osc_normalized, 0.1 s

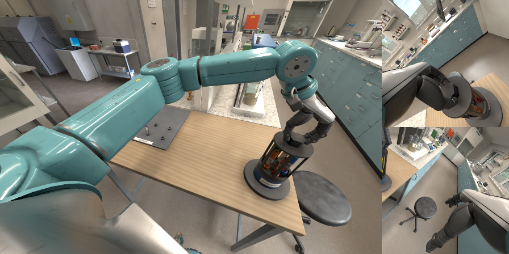R 415 -419 315, 0 0 -100, 100 0 0, 96, tips 15 -12 123, 21 106 124, 4 106 125. L 508 -64 244, 0 0 -100, -42 91 0, 36, tips 19 -20 125, 23 -72 125, 5 -69 126. Base. Head 34 42. Camera 123 47 515, 62 42 -67, 56 -83 0

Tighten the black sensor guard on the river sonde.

[0.000, 0.000, 0.000, 0.000, 0.000, 0.000, -1.00, 0.000, 0.000, 0.000, 0.000, 0.000, 0.000, 0.000, 0.000, 0.000, -0.005, -0.004, 0.071, 0.000, -0.001, 0.007, 0.20, 0.005, 0.006, 0.001, 0.000, -0.011, 0.000, 0.000, -0.011, 0.000, 0.000, 0.000, 0.000, 0.000, 0.000]
